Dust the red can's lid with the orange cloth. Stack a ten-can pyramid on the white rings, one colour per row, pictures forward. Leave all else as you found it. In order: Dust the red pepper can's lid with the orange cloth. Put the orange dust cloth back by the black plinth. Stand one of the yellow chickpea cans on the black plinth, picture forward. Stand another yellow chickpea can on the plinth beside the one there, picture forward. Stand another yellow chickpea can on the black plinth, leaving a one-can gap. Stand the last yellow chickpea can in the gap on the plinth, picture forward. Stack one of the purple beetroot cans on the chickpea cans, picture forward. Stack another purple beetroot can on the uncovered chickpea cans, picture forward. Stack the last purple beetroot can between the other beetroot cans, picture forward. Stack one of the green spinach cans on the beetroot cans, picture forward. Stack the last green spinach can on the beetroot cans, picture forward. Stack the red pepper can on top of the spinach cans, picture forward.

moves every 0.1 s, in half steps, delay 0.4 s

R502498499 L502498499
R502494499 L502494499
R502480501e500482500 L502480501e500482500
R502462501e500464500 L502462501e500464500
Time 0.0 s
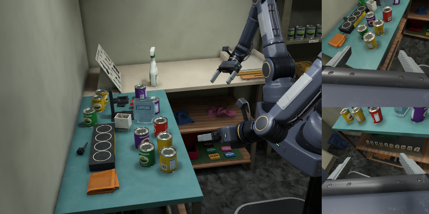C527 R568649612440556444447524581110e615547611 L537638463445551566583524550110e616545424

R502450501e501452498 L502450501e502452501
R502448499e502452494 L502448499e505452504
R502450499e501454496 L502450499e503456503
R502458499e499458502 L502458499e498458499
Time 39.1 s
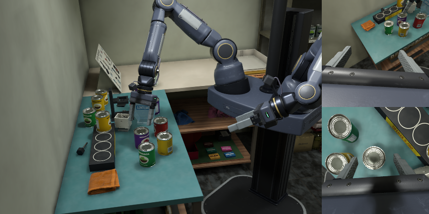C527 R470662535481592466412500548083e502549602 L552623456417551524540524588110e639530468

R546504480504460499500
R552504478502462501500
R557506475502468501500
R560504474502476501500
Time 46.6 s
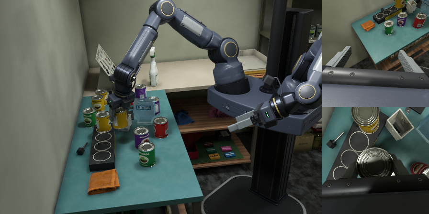C527 R445658543478594526576500565067e499553573 L552623456417551524540524588110e639529468

R498514501
R501502502
hold
hold
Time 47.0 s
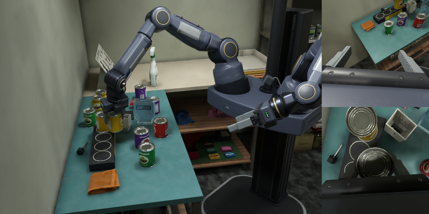C527 R439664546483594530586500550067e495560571 L552623456417551524540524588110e639529468

R488496499
R474496496
R456500493
R446504492500500500500
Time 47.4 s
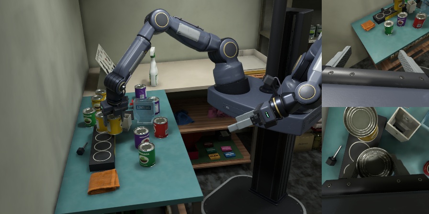C527 R439667546483594529587501550067e494561570 L552623456417551524540524588110e639529468

R450514493
R464522496
R482524499
R496522501500500500516
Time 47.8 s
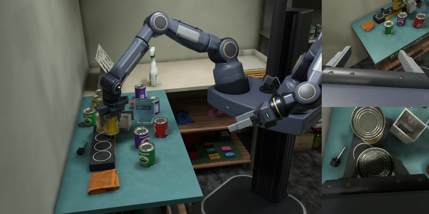C527 R434667545483594530587500550067e492565569 L552623456417551524540524588110e639529468

R502512501
hold
hold
hold
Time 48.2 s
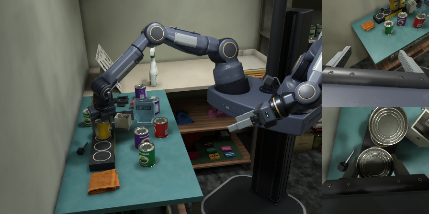C527 R425671544483594530587500550067e489575567 L552623456417551524540524588110e639529468

hold
R501496502
R502484501
R502468501
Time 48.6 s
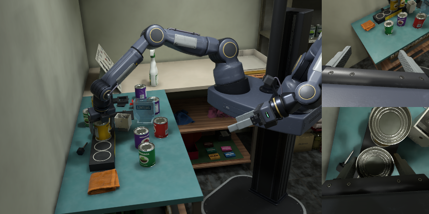C527 R425673544483594530587500549083e489576567 L552623456417551524540524588110e639529468

R502446501
R501426502
R500404508
R499396518502500501500
R494400540
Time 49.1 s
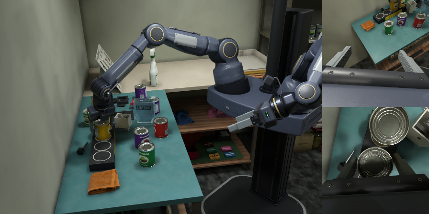C527 R425670544483594530587500549083e489574567 L552623456417551524540524588110e639529468

R491414564503502503500
R487440588
R485464602504502501500
R482484611506502502500
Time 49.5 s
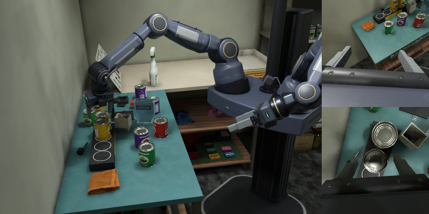C527 R425652546483594530587500550083e492564571 L552623456417551524540524588110e639529468

R481492613505502504500
R481496615505502504500
R481498615505502504500
R482498611505502504500
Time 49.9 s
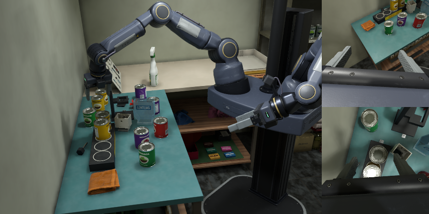C527 R422639562482593532587500549083e496555581 L552623456417551524540524588110e639530468

R482498609506502502500
R482496611506502502500
R483498614505502504500
R483498614505502504500
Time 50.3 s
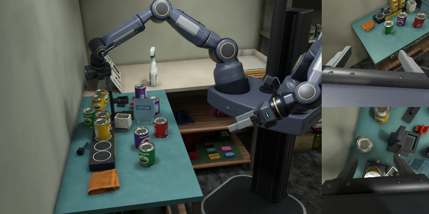C527 R418638586480591536588500547083e497553591 L552622456417551524540524588110e639530468

R483498614505502504500
R482500611505502504500
R482502611505502504500
R483518606505502504500
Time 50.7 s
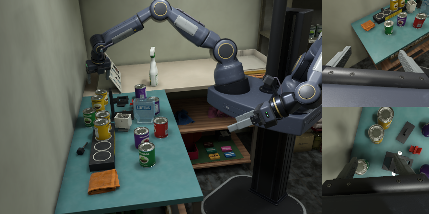C527 R414638609480590539589500546083e497555600 L552623456417551524540524588110e639530468

R485538594505502504500
R489564574
R492580548504502501500
R499586525
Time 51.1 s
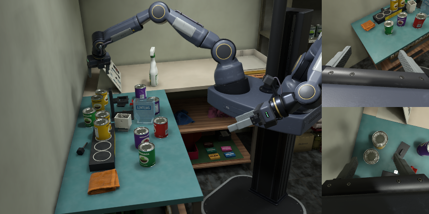C527 R410639633479588543589500545083e496559608 L552623456417551524540524588110e639530468

R502578509
R502556501501500502500
R502534501
R502514499
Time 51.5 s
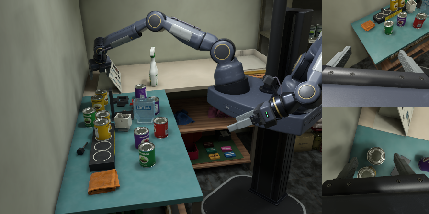C527 R407651649478586546590500543083e492571613 L552622456417551524540524588110e639530468

hold
R502498499
hold
R502498501
